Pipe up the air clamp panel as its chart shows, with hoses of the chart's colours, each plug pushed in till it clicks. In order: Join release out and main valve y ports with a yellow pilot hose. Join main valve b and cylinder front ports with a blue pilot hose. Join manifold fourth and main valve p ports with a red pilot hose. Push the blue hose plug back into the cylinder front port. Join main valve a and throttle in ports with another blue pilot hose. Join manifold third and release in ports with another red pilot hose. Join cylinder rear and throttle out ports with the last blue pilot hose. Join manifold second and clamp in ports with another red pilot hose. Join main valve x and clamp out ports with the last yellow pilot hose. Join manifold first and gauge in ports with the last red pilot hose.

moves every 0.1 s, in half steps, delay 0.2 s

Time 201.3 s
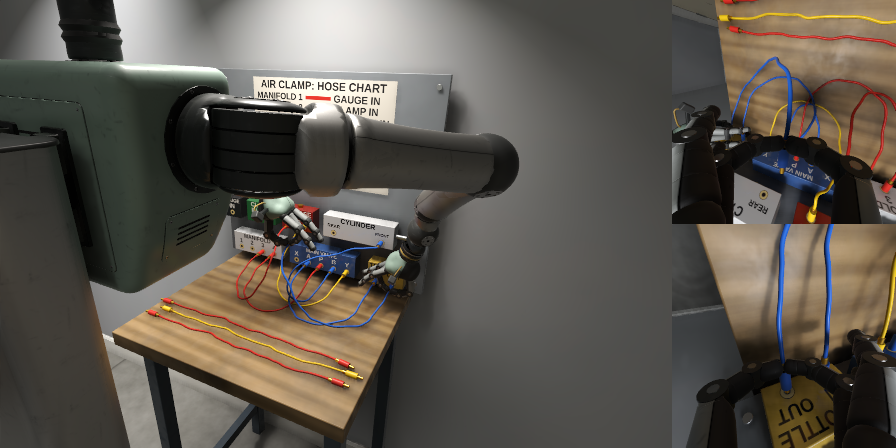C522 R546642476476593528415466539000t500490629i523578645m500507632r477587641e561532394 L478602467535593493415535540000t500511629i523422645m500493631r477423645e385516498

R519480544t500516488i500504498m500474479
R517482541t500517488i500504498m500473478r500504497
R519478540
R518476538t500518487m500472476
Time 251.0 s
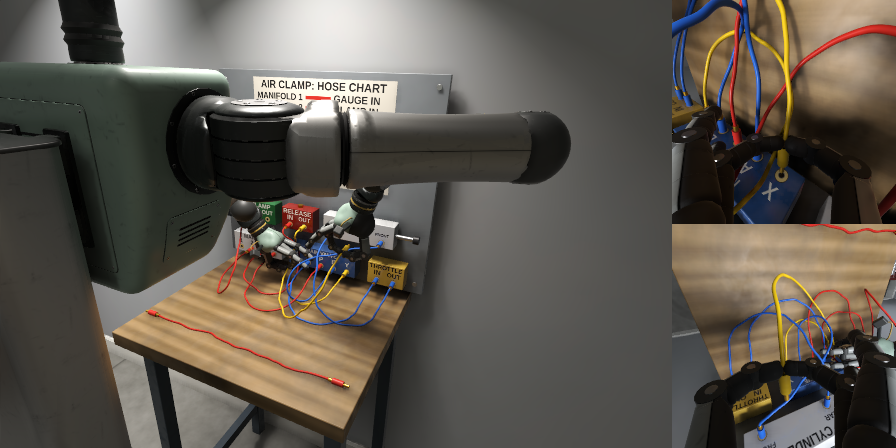C522 R510603453472593522415465540000t500490627i523578645m500507630r477579644e566521375 L473640506559581492426557535000t500510629i523424646m500493631r477424646e365546495

L505504511t500482486i500497499m500528476
L504498514t500480485m500530473r500498499
L502494514t500479482m500532469r500499499
L502488519i500499499
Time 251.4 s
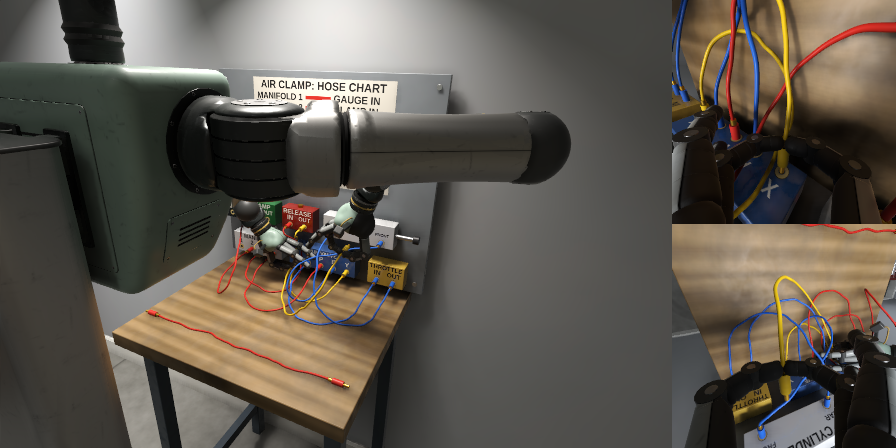C522 R510603453472593522415465540000t500490627i523578645m500507630r477579644e566521375 L475641508559581492426557535000t500510629i523424646m500493631r477424646e367546495

L501484522i500499499r500499500
L503484525
L506484531
L509482533
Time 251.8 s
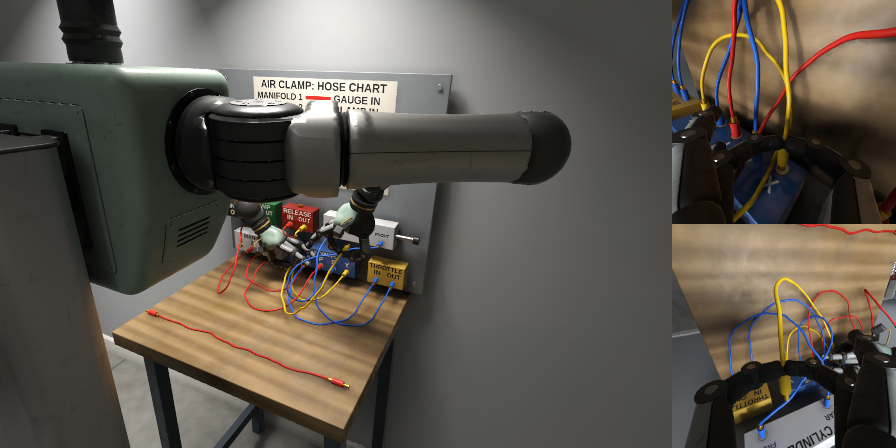C522 R510602453472593523415465540000t500490627i523578645m500507630r477579644e566521375 L475640509558581491426557535000t500510629i523423645m500492632r477423645e368546495

R498500501 L512480541
L515478546
L515474550
L513472551
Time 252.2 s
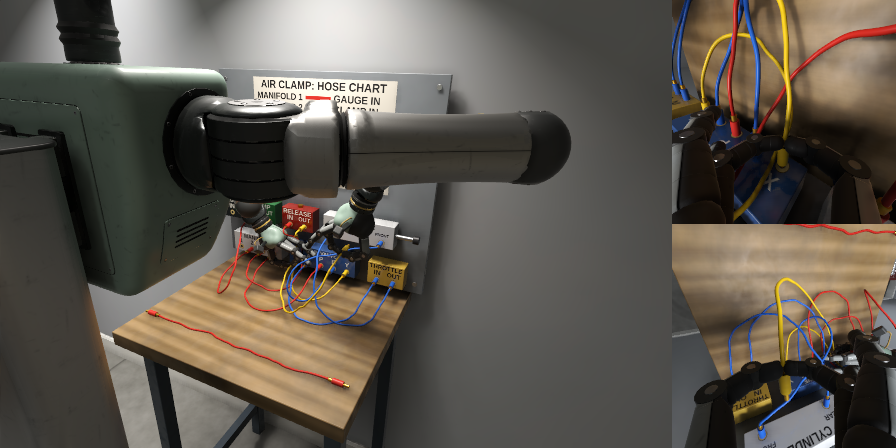C522 R509602453472593523415465540000t500490627i523578645m500507630r477579644e566521375 L475640510557581489426557535000t500510629i523423645m500492632r477423645e369545495

L510476540
L507482528
L502488514
L500492504
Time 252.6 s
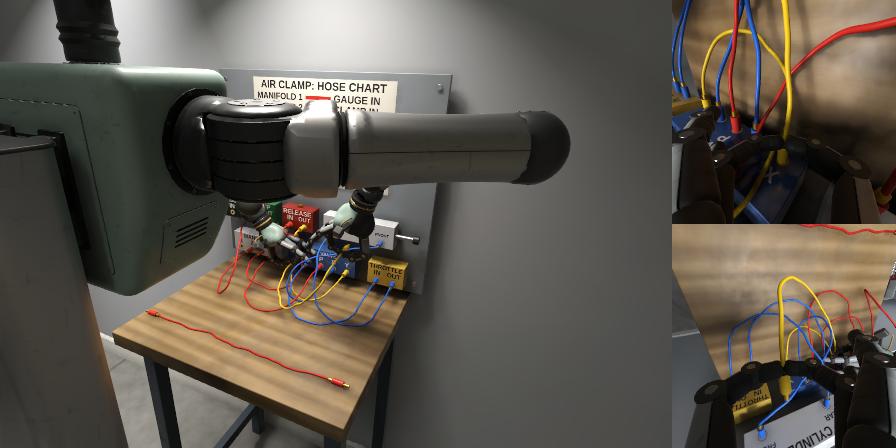C522 R509603453472593523415465540000t500490627i523578645m500507630r477579644e566521375 L475639511557581489426557535000t500510629i523423645m500492632r477423645e370545495

L496494497
L496494497
R496496497500498500500 L496494497
hold
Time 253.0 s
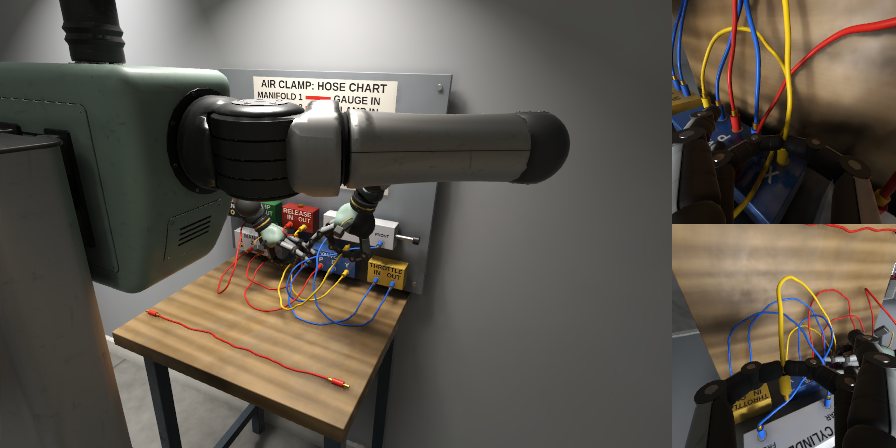C522 R510603454472593522415465540000t500490627i523578645m500507630r477579644e566521375 L475639511558581492426557535000t500510629i523423645m500492632r477423645e368545495

hold
R498498496 Lt500479483i500499500m500533469r500499500
L497494499t500488492i500493497m500523483r500493497
Lt500508503i500486492m500495502r500485492
Lt500527508i500480488m500472507r500478485
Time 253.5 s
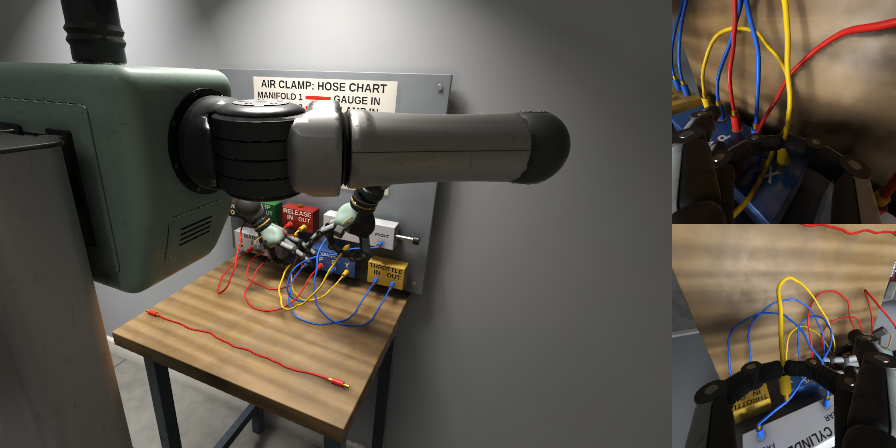C522 R510603454472593522415465539000t500490627i523578645m500507630r477579644e566521375 L475639511558581492426557535000t500510629i523423645m500492632r477423645e367545495

Lt500531508i500486491m500466508r500481487
Lt500527505i500489491m500472505r500485488
Lt500513502i500493494m500488501r500489491
L496498500t500506500m500497500r500493493
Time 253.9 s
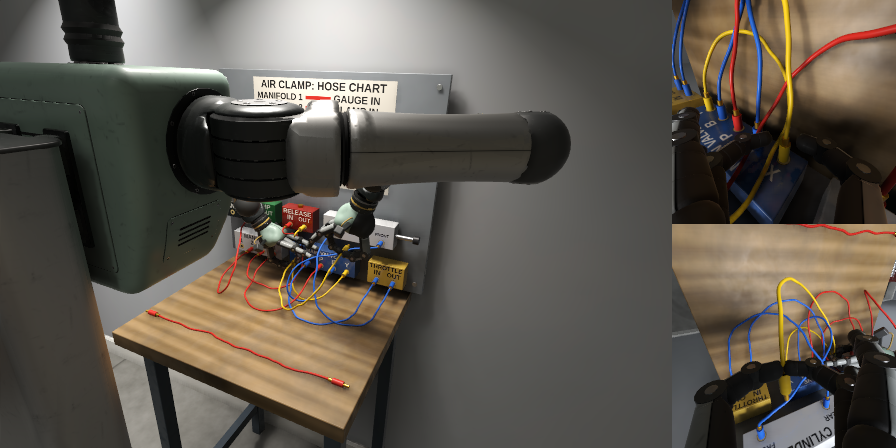C522 R510603453472593522415465539000t500490627i523578645m500507630r477579644e566521375 L474638511558581492426557535038t500528636i523404635m500472639r477403634e367545495

L488492499
L481484498r500498498
L476478496501498502500t500503499r500499500e485478505
L472474491500494504500r500501501e482480504
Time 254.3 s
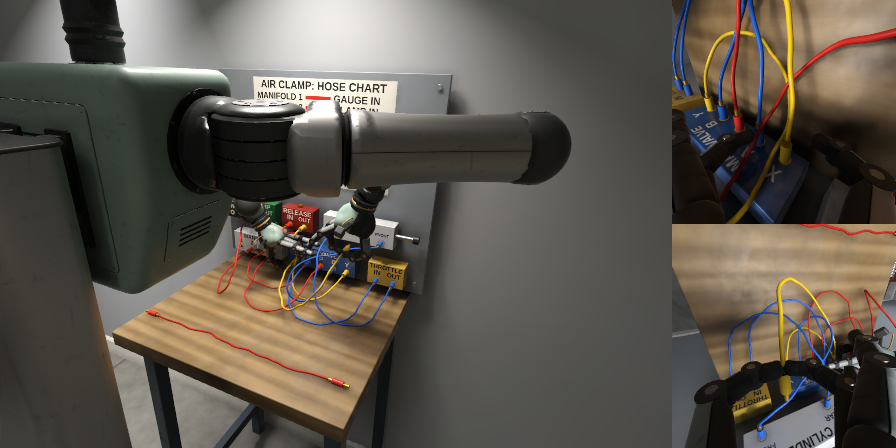C522 R510603453472593522415465539000t500490627i523578645m500507630r477579644e566521375 L475638511559581492426557535062t500540639i523397629m500461640r477393625e366545495

L471474481501488511500t500501499r500502502e484480503
L469476472503482516500t500499500r500502502
L468474464505476520500
L467470458504472522500r500501501
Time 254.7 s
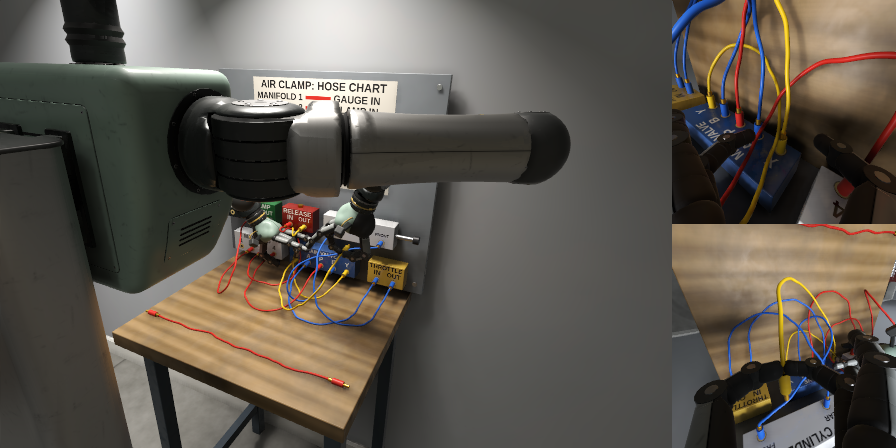C522 R510603454472593522415465539000t500490627i523578645m500507630r477579644e566521375 L470634509555583495422554531064t500542638i523397629m500461640r477395626e362541496

L463466454505470524500
L461462450504468527500
R496498497 L457452445502464528500e539462508
R496498500 L453444443498460528500r500499499e547454506
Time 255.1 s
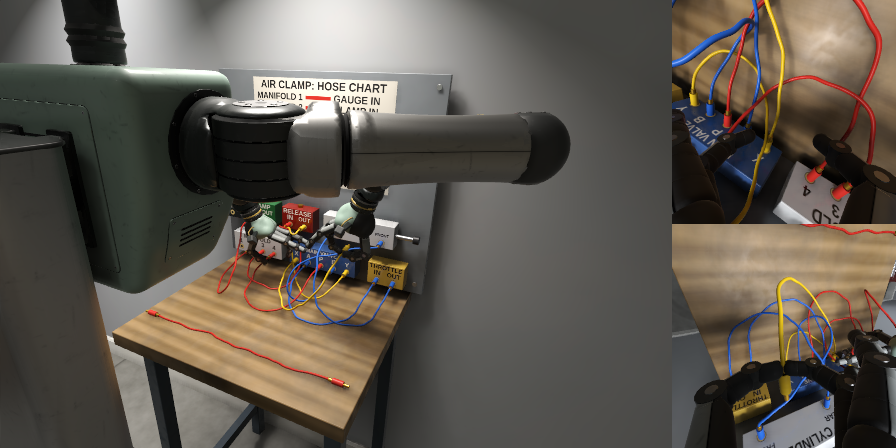C522 R510603454472593522415465539000t500490627i523578645m500507630r477579644e566521375 L462630502539592505409538514063t500541638i523397629m500461640r477398629e363536497

R483500506e496494524 L453440443495458527500e550444507
R465500514 L449438442494456525500
R441498525 L438446443493456523500e547404496
R419498534 L427458444492458521500e533386491
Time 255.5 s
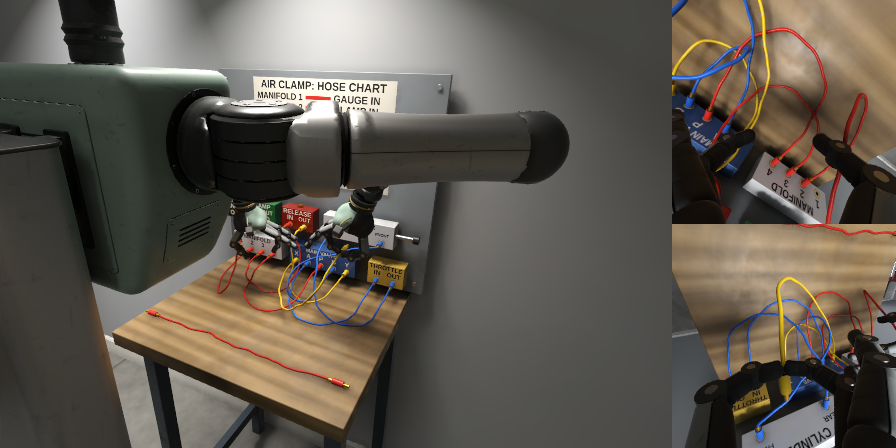C522 R508603454472593522415465539000t500490627i523578645m500507630r477579644e566521377 L452619490517598511403519486063t500541638i523397629m500461640r477397629e371526498

R408496539 L413478452492466515500e496424491
R402498542 L403498457493474508500e450474497
R403496543501502497500 L401512467494482501500e422506499
R402498540 L399524468495486498500e412522497
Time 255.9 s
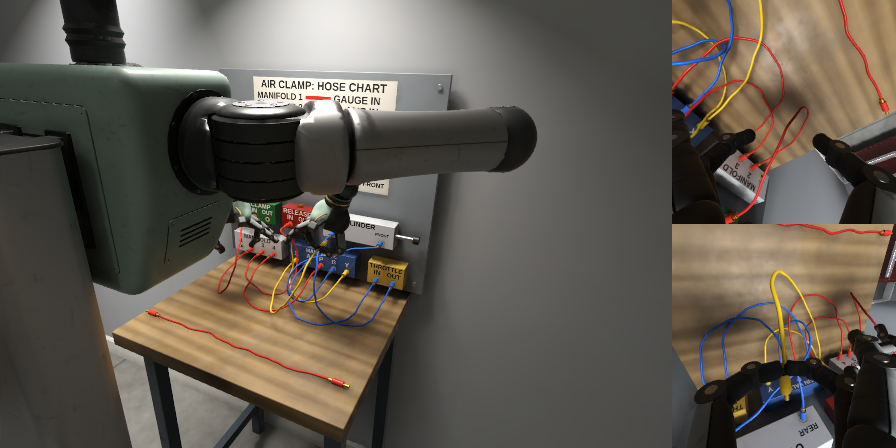C522 R493603461472593522415465539000t500490627i523578645m500507630r477579644e562520393 L437610479500600509409504458063t500541638i523397629m500461640r477397629e375508497

R404496541 L400526472496488497500
R404498541 L402524471496488497500
R406498540 L409522470496488497500
R408498539e429502575 L417522473498490496500
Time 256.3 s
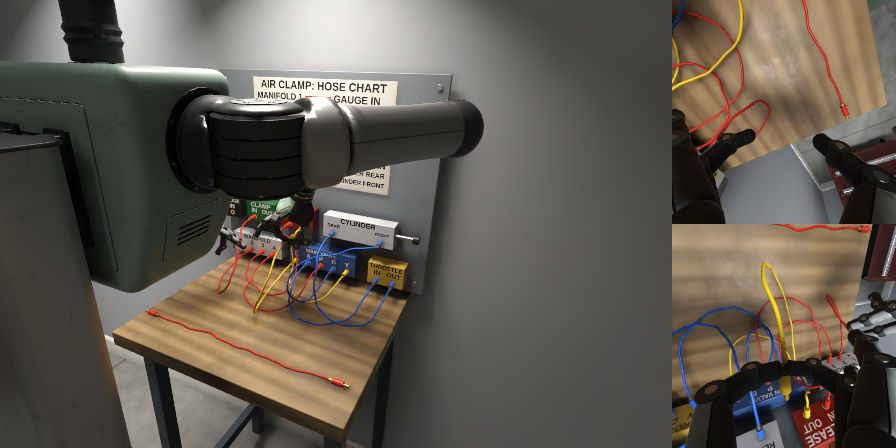C522 R472602470473594522415466540000t500490627i523578645m500507630r477579644e551520414 L416615473500600506415503447063t500541638i523397629m500461640r477397629e356511496

R406498540e421498572 L434518478498492496500e413530466
R407498542e416498566 L456510486499494498500e438526472
R412502548e416502557 L478504491e472512487
R425504557
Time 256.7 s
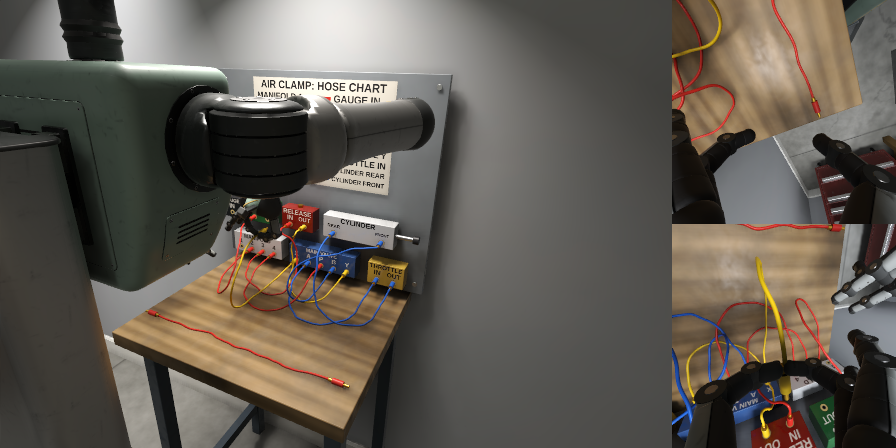C522 R451603480473594522415466540000t500490627i523578645m500507630r477579644e534520431 L398619468503600504420505441063t500541638i523397629m500461640r477397629e335517490

R460516570 L504498498
R495526580
R520528579
R530524572
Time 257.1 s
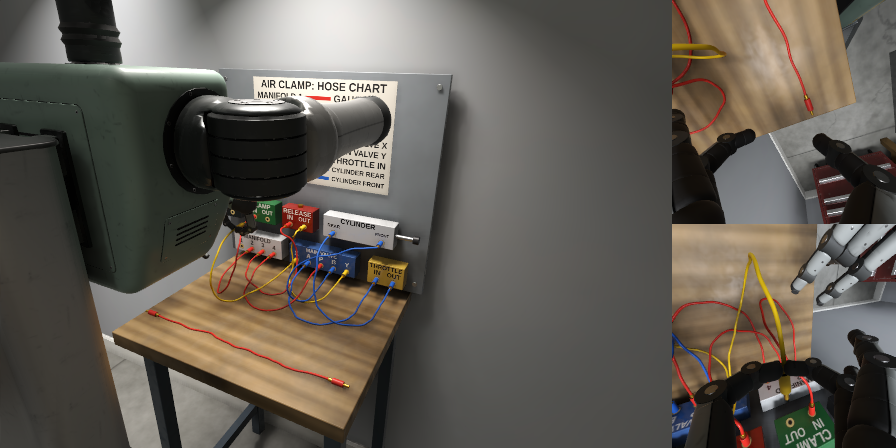C522 R436605493474594522415467540000t500490627i523578645m500507630r477579644e518521441 L395620467503600504420505440063t500541638i523397629m500461640r477397629e331519488

R529516557
R526512550
R521508541
R517504532
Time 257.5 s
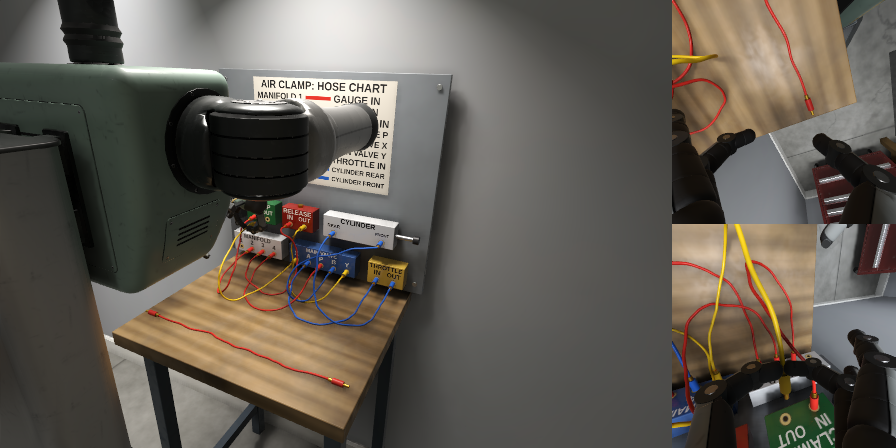C522 R441610509473594522415466540000t500490627i523578645m500507630r477579644e512524443 L395620467503600504420504440063t500541638i523397629m500461640r477397629e331519488

R512502516e489494505
Re494496505
hold
R500496496
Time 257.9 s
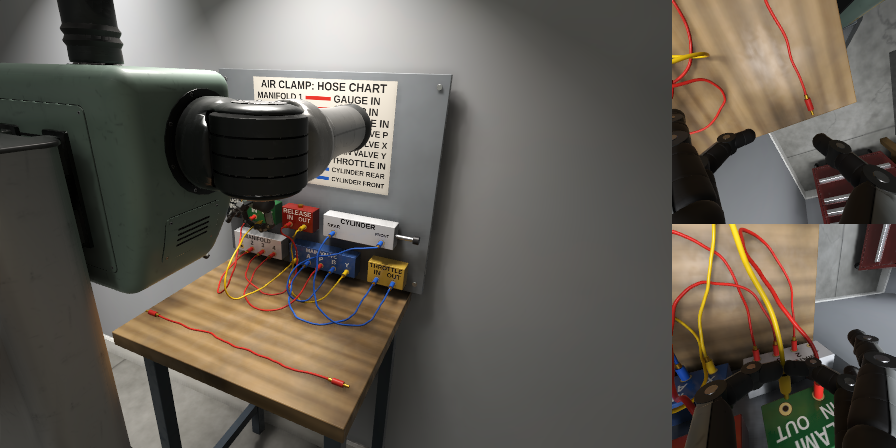C522 R444612516473594522415466540000t500490627i523578645m500507630r477579644e509525444 L395620467503600504420505440063t500541638i523397629m500461640r477397629e331519488

hold
hold
hold
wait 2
R504496494
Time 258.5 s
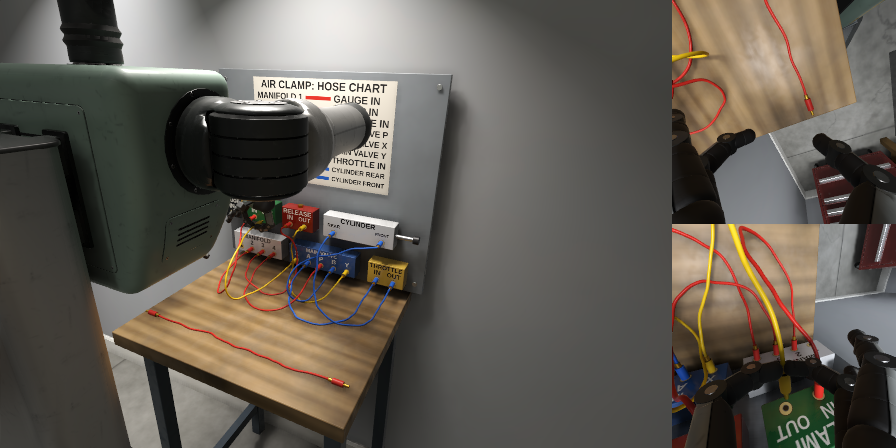C522 R444612516473594522415466540000t500490627i523578645m500507630r477579644e509524444 L395620467503600504420504440063t500541638i523397629m500461640r477397629e331519488

hold
hold
hold
R505498502
R510498506
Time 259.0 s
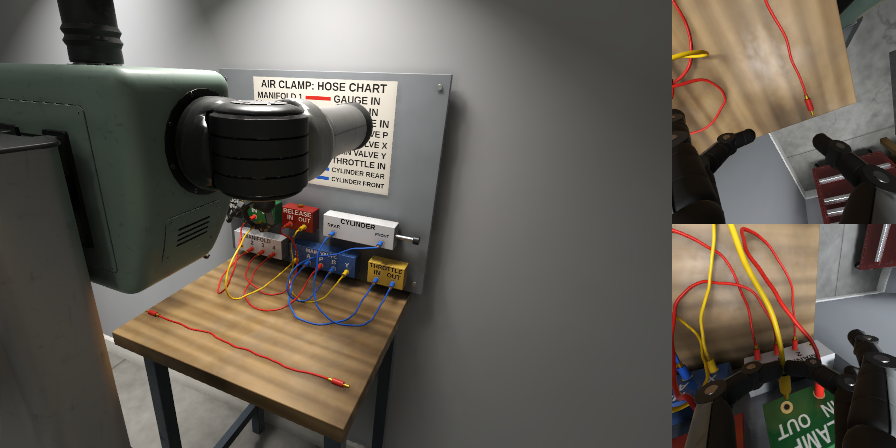C522 R445612516473594523415466540000t500490627i523578645m500507630r477579644e510524444 L395620467503600504420504440063t500541638i523397629m500461640r477397629e331519488

R511498510
R511498510
R510498511
R505502511
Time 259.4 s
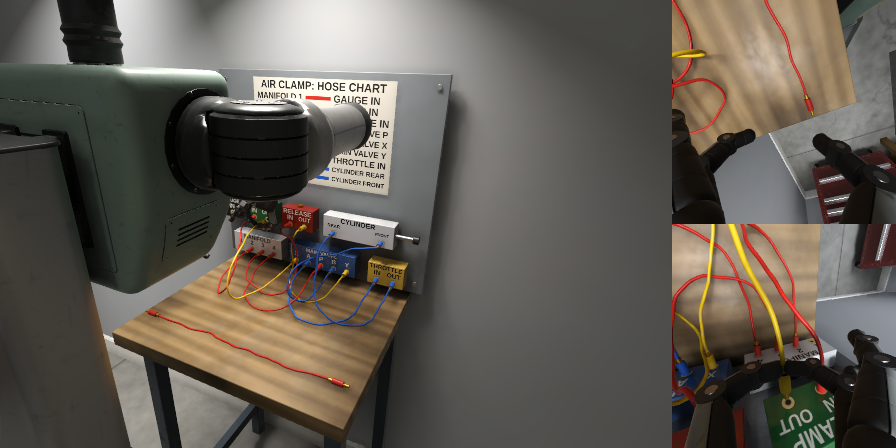C522 R446612518473594522415466540000t500490627i523578645m500507630r477579644e509524444 L395620467503600504420504440063t500541638i523397629m500461640r477397629e331519488

R502504510
R504504509
R507500510
R509494509
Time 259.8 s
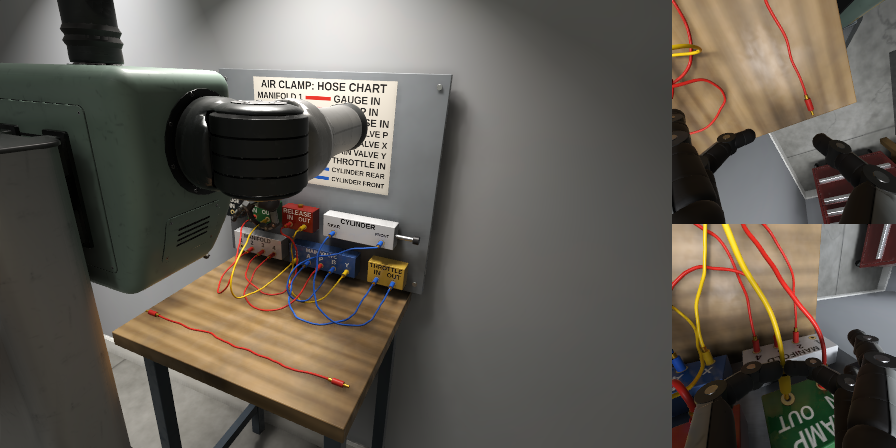C522 R447613521473594522415466540000t500490627i523578645m500507630r477579644e507525445 L395620467503600504420504440063t500541638i523397629m500461640r477397629e331519488

R511490510
R514488511
R516488515
R515488517
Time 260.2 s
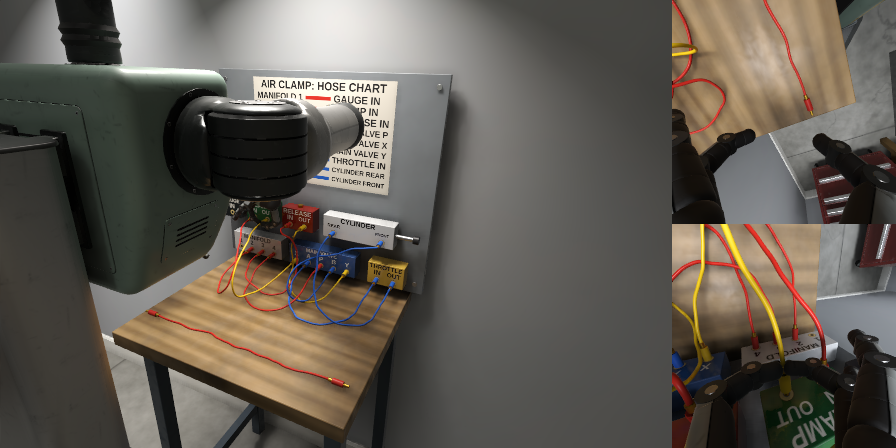C522 R448612523473594522415466539000t500490627i523578645m500507630r477579644e506525446 L395620467503600504420505440063t500541638i523397629m500461640r477397629e331519488

R517488523
R521486530
R524484533
R524482533t500521485m500469472r500499501
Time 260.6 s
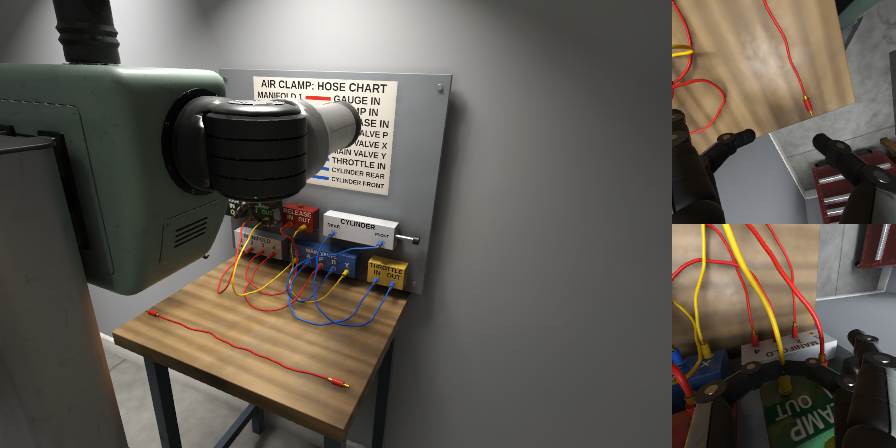C522 R449611524473594521414466539000t500489628i523578645m500507630r477579644e504524446 L395620466503600504420505440063t500541638i523397629m500461640r477397629e331519488

R526480532
R527480529t500522483m500469470
R522486518
R514494507t500523481m500468468
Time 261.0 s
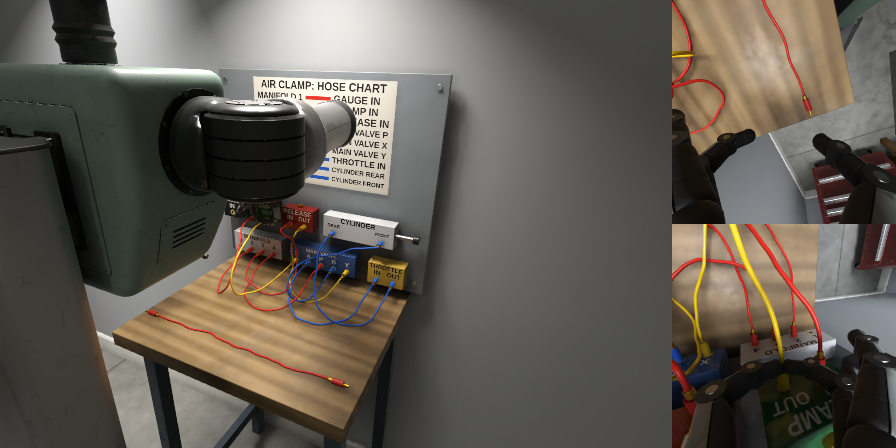C522 R449610524473594520414467539000t500489630i523578645m500506632r477578645e502524446 L395620466503600504420505440063t500541638i523397629m500461640r477397629e331519488

R510498498
R504498489
R504498489
hold
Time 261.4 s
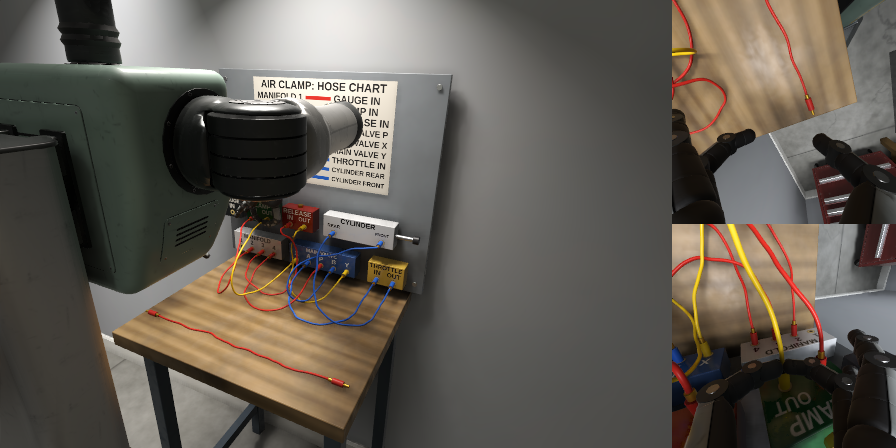C522 R449611524473594522415466540000t500490630i523578645m500506632r477578645e505524446 L395620467503600504420504440063t500541638i523397629m500461640r477397629e331519488

L499498494500500500500
hold
Rt500522482m500467468 Lt500498498m500502497
Rt500516487i500506497m500475478r500506497 Lt500494494m500505493
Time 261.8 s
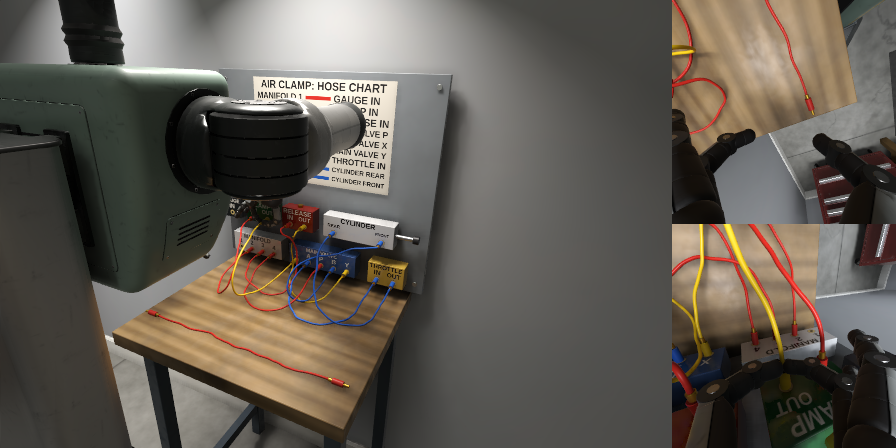C522 R449611524473594523415466540000t500490630i523578645m500506632r477578645e507524446 L395620467503600504420504440063t500541638i523397629m500461640r477397629e331519488

R503498492t500503496i500516491m500493492r500514492 L502496495t500491491m500508491
Rt500494499i500520488m500508498r500523485 Lt500490493m500510494
Rt500492499i500517489m500510498 Lt500492496m500510497
Rt500491500i500511492m500510499r500511491 Lm500510499
Rt500495501m500505501 Lt500496500m500510499
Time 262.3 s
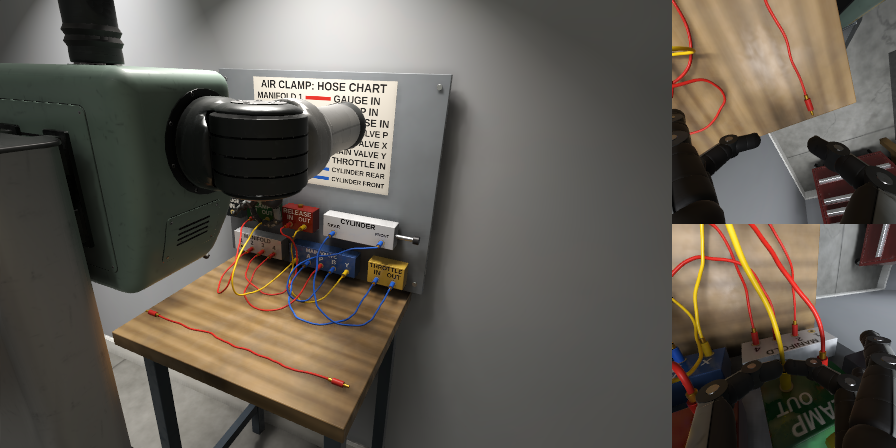C522 R449611524473594523415466540002t500489628i523591638m500509631r477591638e506524445 L395620467503600504420504440046t500533630i523397629m500469632r477397629e331519488

Rt500498501i500502498m500501501r500502498 Lt500497501m500506500
R501496497 Lt500495501m500505500
R504482489t500501500 Lt500495501m500504500
R503468479i500502498
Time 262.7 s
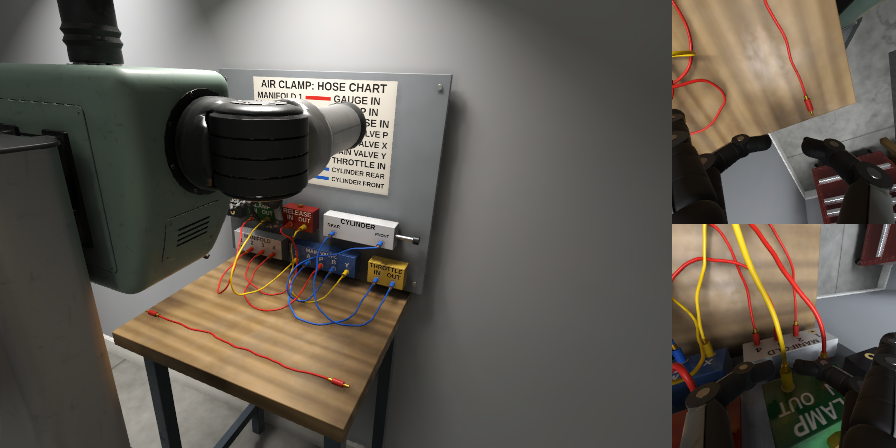C522 R449611523473594523415466540018t500482629i523602630m500517631r477602630e507524445 L395620467503600504420504440029t500527628i523397629m500480631r477397629e331519488

R489466454i500503497e526476490 Lt500496500
R472470431 Lt500496500
R457474414 Lt500496500
R450482404 Lt500499499i500501501m500503499r500501501
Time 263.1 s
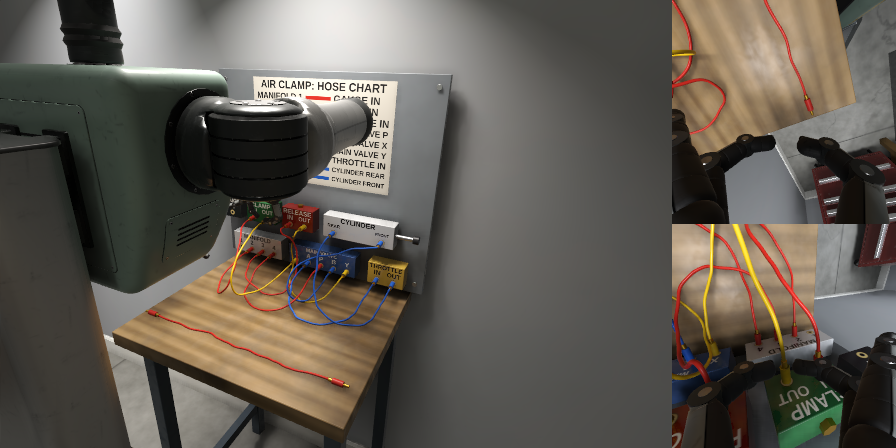C522 R448606519473594523415466540016t500482629i523600631m500516631r477603629e511521444 L395620467503600504420504440021t500522629i523397629m500484631r477397629e331519488

R457490399 Lt500496497i500505504m500508496r500504504
R471498396497504499500 Lt500500499i500501500m500499500r500500501
R502502397496514500500e534504482 Lt500499500i500499499
R538506402496524500500e551504472
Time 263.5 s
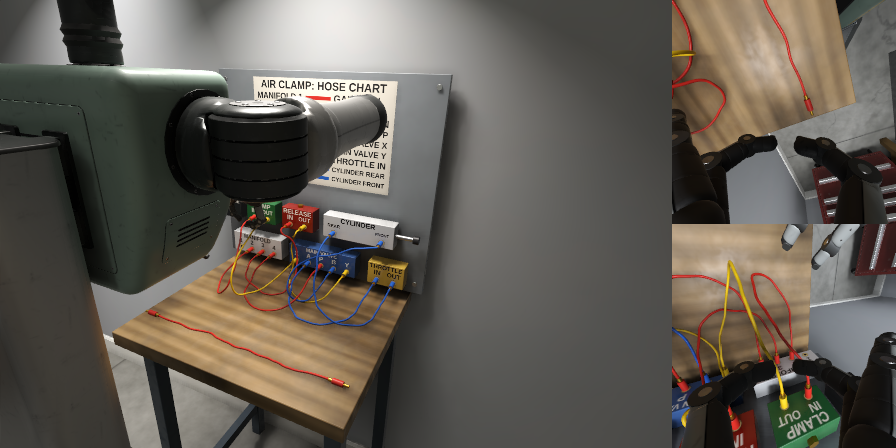C522 R439602499473594523415466540016t500483629i523600631m500516631r477603629e517520441 L395620467503600504420504440014t500519629i523398630m500487629r477398630e331519488

R563508408494530501500e563506464 Lm500498501
R573510417492532502500e564508457
R580512420491534500500e562504453 Lr500498498
R579510423491534500500
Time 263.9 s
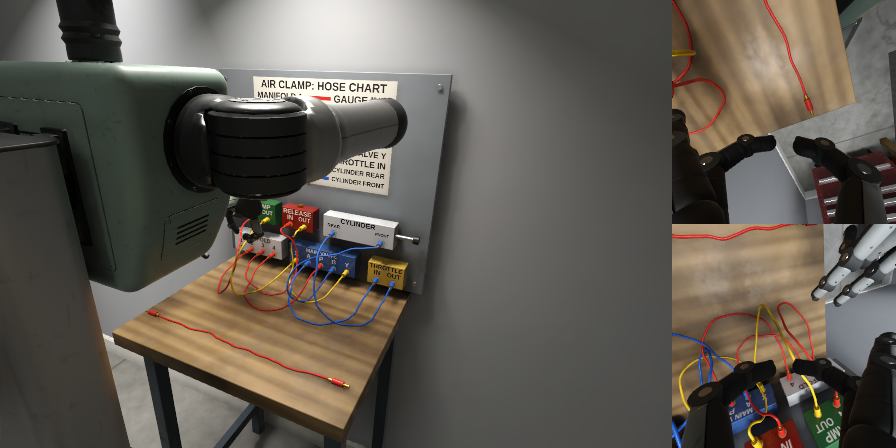C522 R445603479477594524422468554016t500483629i523600631m500516631r477603629e528521435 L395620467503600504420504440016t500518629i523397629m500484630r477399630e331518488

R577510424493534499500e557490447 L499502498500496500500
R577510424493532499500e553474444 L498508496500492500500
R579510423491532500500e554482437 L498514496500490500500
R580512425491534500500 L498518496500486500500
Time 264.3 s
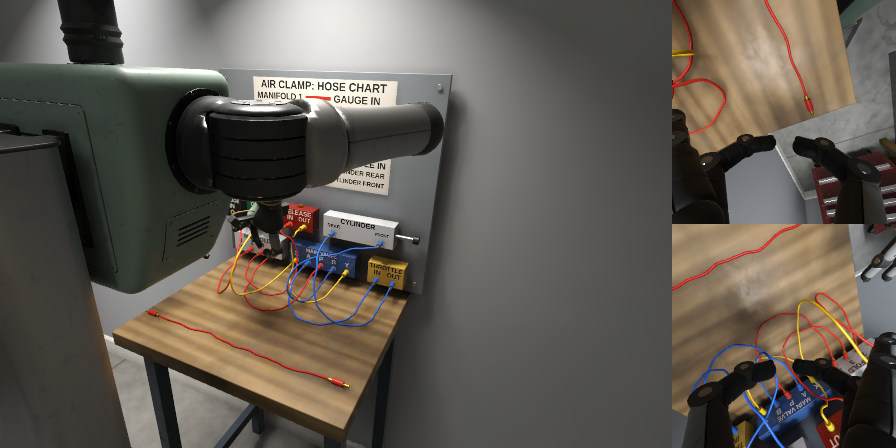C522 R462606462483596523439471574016t500483629i523600631m500516631r477603629e542521424 L395620467503600504421504439016t500518629i523397629m500484631r477399631e331519488

R579514423491536500500 L498522496502482499500
R576518422491536500500 L497528495502478499500
R572526424491538500500 L496532495500476500500
R570538423490544498500e538518425 L494534496500474500500
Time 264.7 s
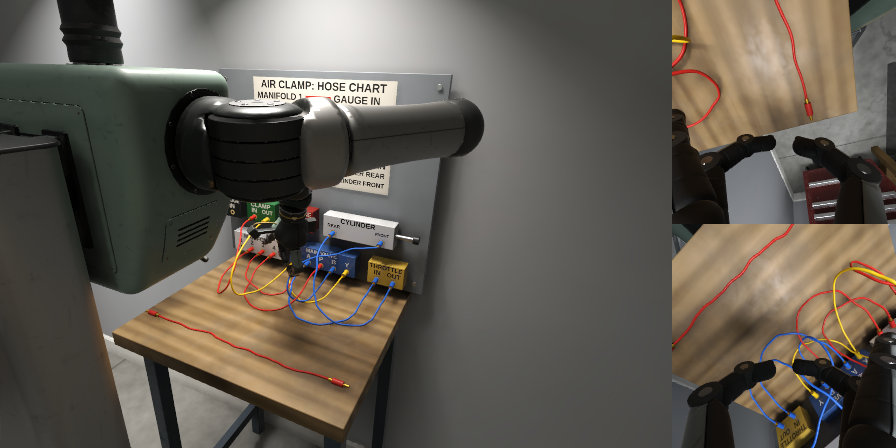C522 R479609446489597521461476589016t500483629i523600631m500516631r477603629e554520409 L395625467502600504428504431016t500518629i523397629m500484631r477399631e331522488

R562548424488546499500e528524432 L494536492501474497500e489536492
R553554431488548499500e522530434 L493536490501474497500e488540493
R549564430488550499500e516536440 L489536485500476500500
R545570432488552499500e514538440 L488532484500480500500
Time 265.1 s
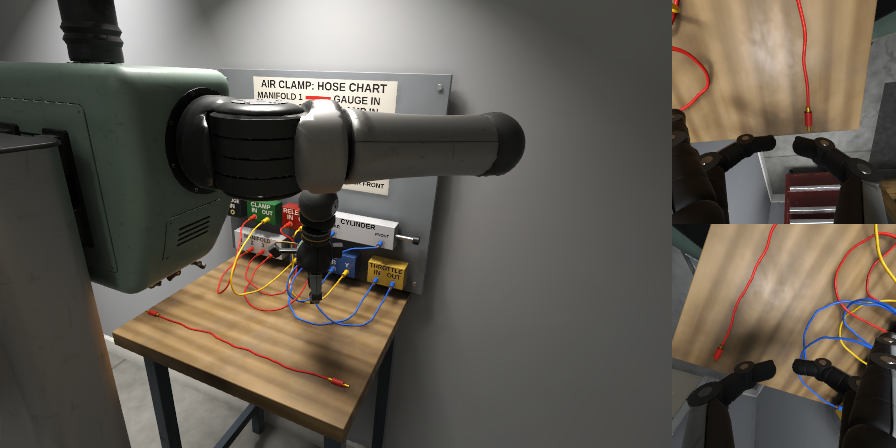C522 R495617430495599517490483598016t500483629i523600631m500516631r477603629e562524392 L394632466503600504442505419016t500518629i523397629m500484631r477399631e331527487

R544572433489550501500e509542434 L487526477502488499500e488528488
R537568434491546500500 L487520473502494499500e484534485
R520558435493534499500 L486516471
R501548437496522500500 L488514475
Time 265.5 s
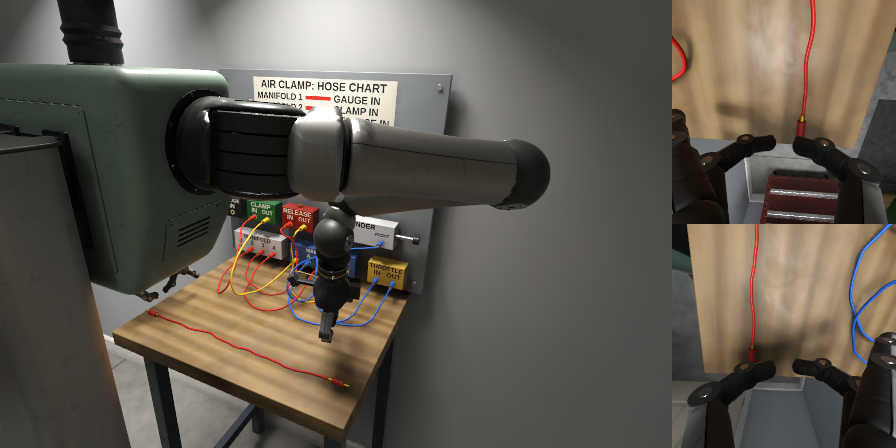C522 R505632415500600508528492596016t500483629i523600631m500516631r477603629e565533377 L392639462502600505455505411016t500518629i523397629m500484631r477399631e329534486

R487532449 L491510480
R484522461500502500500 L493506486
R488510479
L498500496
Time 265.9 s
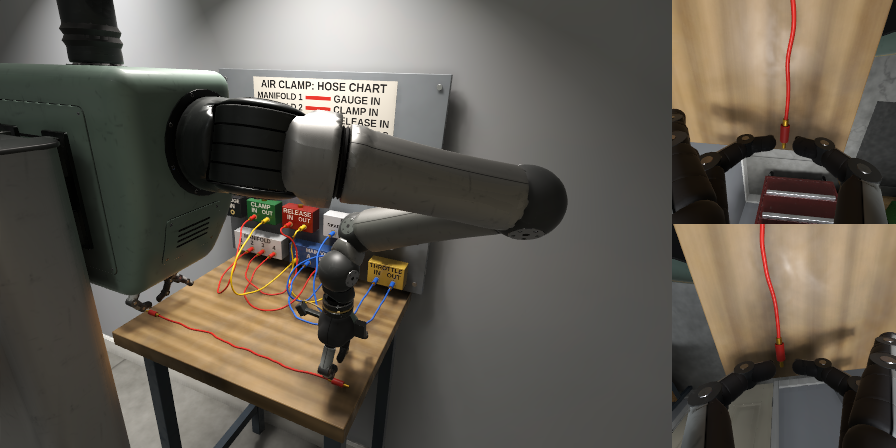C522 R507643401502600504545495589016t500483629i523600631m500516631r477603629e566539367 L390643457502600505456506411016t500518629i523397629m500484631r477399631e327538484

hold
hold
hold
hold
hold
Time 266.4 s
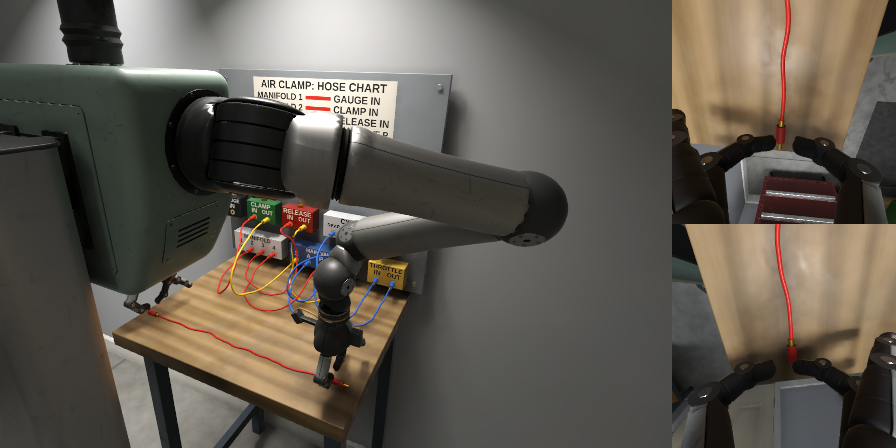C522 R506644399502600504545495589016t500483629i523600631m500516631r477603629e565540367 L389643456502600505455506411016t500518629i523397629m500484631r477399631e327539484

hold
R498500501
hold
R497500499
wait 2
R497512508500502500500 L501514502
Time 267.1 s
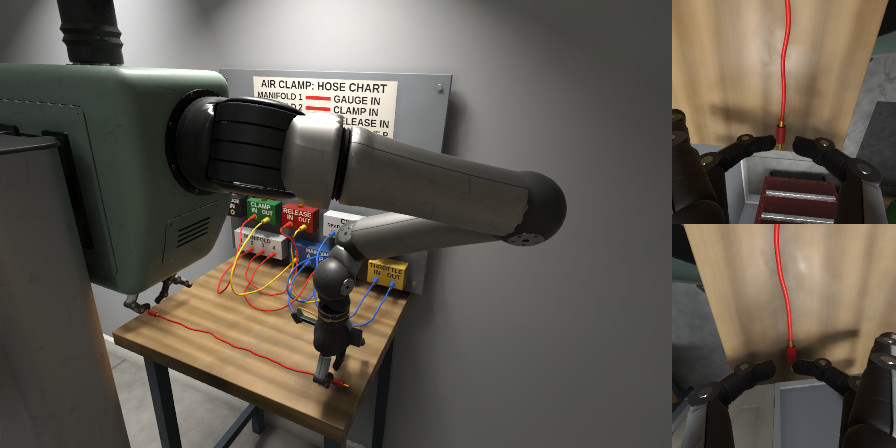C522 R506644399502600504545495589016t500483629i523600631m500516631r477603629e565540367 L389643456502600505455506411016t500518629i523397629m500484631r477399631e327539484

R495526518 L505528506500498500500
R494532520502502499500 L508534507
R495532518502502499500 L507532506
R498526510 L504524503
